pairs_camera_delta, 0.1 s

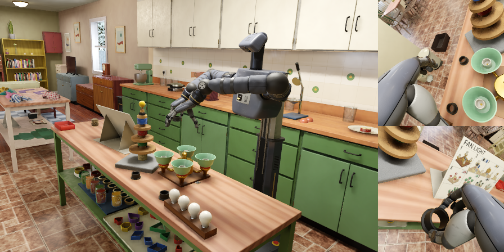R -85 -62 1912, -3 97 26, -96 4 -26, 25, tips 15 19 124, 16 73 125, 7 45 63, -10 43 56, -22 42 51. L -32 0 1349, -3 97 26, 99 7 -14, 96, tips 15 22 117, 21 -116 118, 4 -117 119, -12 -117 116, -28 -112 97. Base. Camera 663, 3 -97 -26

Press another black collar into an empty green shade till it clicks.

R: position x=+0 y=+0 z=+0 grip=-15 thumb thumb_x=+1 thumb_y=+13 thumb_z=-2 index index_x=+1 index_y=-14 index_z=-3 middle middle_x=+0 middle_y=+0 middle_z=+0 ring ring_x=+0 ring_y=+0 ring_z=+0 little little_x=+0 little_y=+0 little_z=+0 | L: position x=+0 y=+0 z=+0 thumb thumb_x=+1 thumb_y=+0 thumb_z=+0 index index_x=+0 index_y=+0 index_z=+0 middle middle_x=+0 middle_y=+0 middle_z=+0 ring ring_x=+0 ring_y=+0 ring_z=+0 little little_x=+0 little_y=-2 little_z=-2 | base forward=+0 left=+0 turn_left=+0.3
